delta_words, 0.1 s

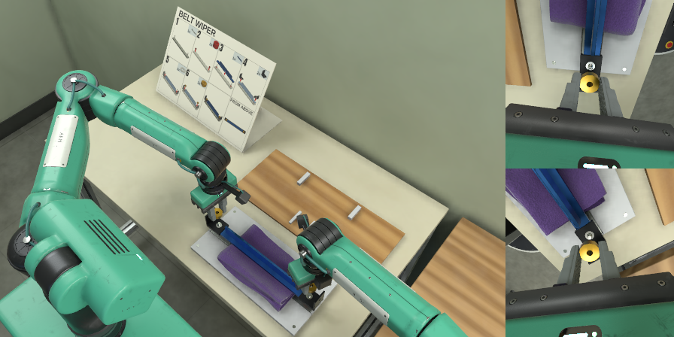R 122 1033 468, 0 100 1, 90 -1 43, 25. L -105 1034 672, 0 100 0, -73 0 -68, 25. Base. Camera 1131, -1 79 62, 100 1 0

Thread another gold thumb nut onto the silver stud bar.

R down 16 close 25 L right 2 down 21 near 2 close 25 B500500500
